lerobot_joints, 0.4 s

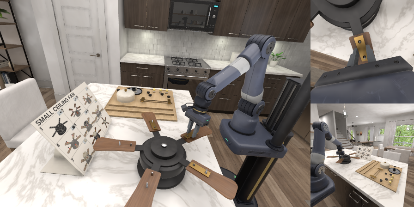R joints -30 27 92 1 53 -8, 448 232 136, 12 9 -99, 61 -80 0, 25. Torso joints 560. Base. Camera 639 844 614, 0 -88 -47, -100 -4 7
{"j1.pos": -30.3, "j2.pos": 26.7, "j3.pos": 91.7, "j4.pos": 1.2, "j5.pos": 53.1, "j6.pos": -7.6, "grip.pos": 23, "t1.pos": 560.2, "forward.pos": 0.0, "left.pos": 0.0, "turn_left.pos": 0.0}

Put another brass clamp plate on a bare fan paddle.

{"j1.pos": -30.2, "j2.pos": 27.1, "j3.pos": 92.0, "j4.pos": 1.2, "j5.pos": 52.5, "j6.pos": -7.7, "grip.pos": 15, "t1.pos": 560.2, "forward.pos": 0.2, "left.pos": 0.2, "turn_left.pos": 0.0}
